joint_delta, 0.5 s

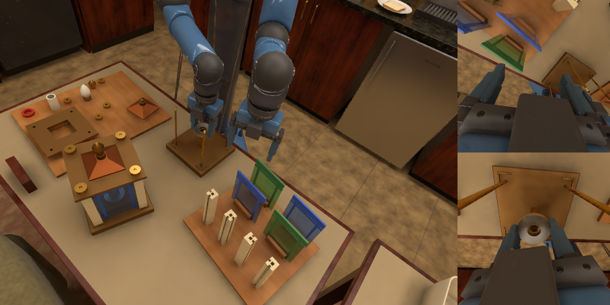R joints -45 25 67 0 -92 51, 440 138 109, 0 0 -100, -10 -99 0, 51. L joints 11 24 91 0 -115 -11, 557 312 237, 0 0 -100, 0 -100 0, 94. Torso joints 771. Base. Camera 1026 358 765, -62 -13 -77, -36 93 13

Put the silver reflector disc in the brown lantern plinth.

R500500485500515500490 B500500500
